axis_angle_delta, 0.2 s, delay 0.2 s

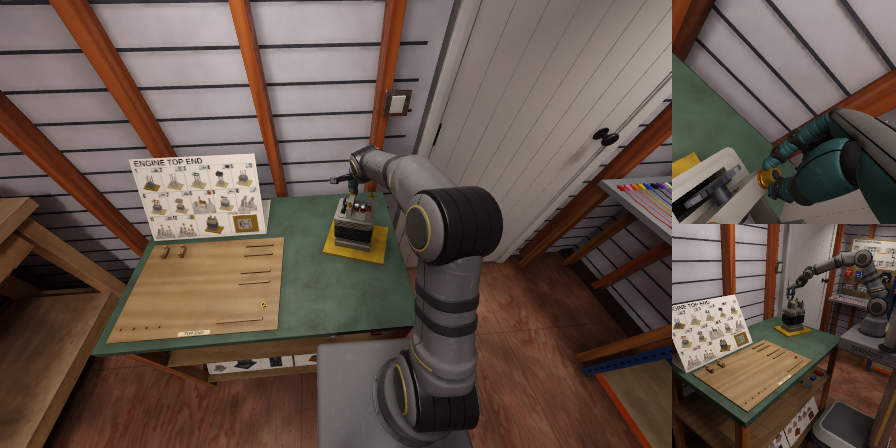R 599 61 227, 2 0 -100, 100 -4 2, 0, tips 5 32 105, 21 45 105, 5 38 58. Base. Camera 17 154 746, 65 -4 -76, -6 -100 0

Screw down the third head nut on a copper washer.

position: 0.0 0.0 0.0; rotation: 0.95 -0.19 -0.24 0.1; thumb: 1.0 0.7 -0.3; index: -0.4 -0.7 -0.3; middle: 0.0 0.0 -0.1
base: 0.0 0.0 0.0
